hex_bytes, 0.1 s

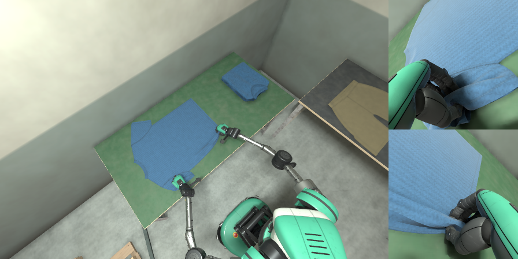R 146 1353 582, -5 100 6, -64 -7 76, 2, tips 17 43 120, 21 60 124, 4 61 124, -13 60 122, -28 62 109. L -148 1352 212, -4 100 3, 64 5 -77, 18, tips 15 -34 123, 21 -66 125, 4 -68 125, -13 -65 122, -28 -67 109. Base. Camera 1366, -4 91 42, 100 4 0

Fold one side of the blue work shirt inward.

800800800800800800F417FF7DC80B80080F8037FF80F80A800800800800800800800800800800800800ECA7F88288108027ED80B8008008008008008007FF80F801800800800
